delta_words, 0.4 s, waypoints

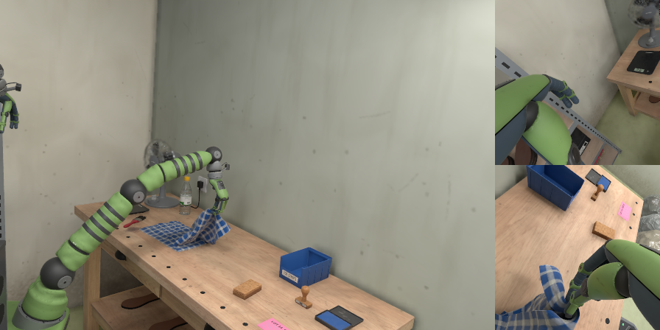R -87 606 1748, -24 94 25, 63 35 -70, 0, tips 15 26 147, 22 41 143, 7 40 144. L -936 308 1658, 0 100 0, 19 0 -98, 118, tips 15 27 141, 23 -110 144, 6 -110 144. Camera 816, 2 21 98, 100 -10 0

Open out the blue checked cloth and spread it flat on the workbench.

R right 86 down 103 near 99 tipaway 6 ccw 1 tipleft 5t501512500i499495498m499497498 L right 0 tipaway 0
